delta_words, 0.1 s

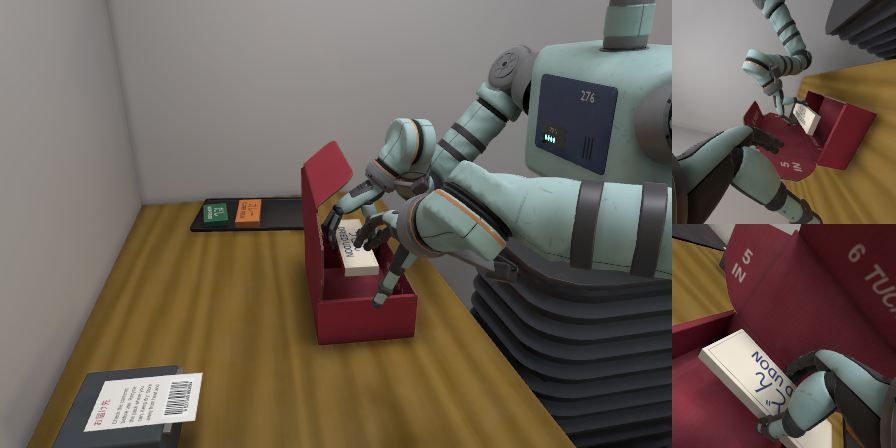R 30 374 762, 0 100 1, -99 0 -13, 51, tips 13 7 105, 18 70 105, 3 71 105. L 45 292 521, -46 87 19, 10 27 -96, 81, tips 13 11 103, 18 -89 104, 3 -90 105. Base. Camera 481, 0 40 91, 100 0 0

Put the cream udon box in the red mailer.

R right 4 down 42 near 16 tipnear 1 close 15t501515499i500491499m500496500 L right 0 tipaway 0t500500500i500500500m500500500 B500500500
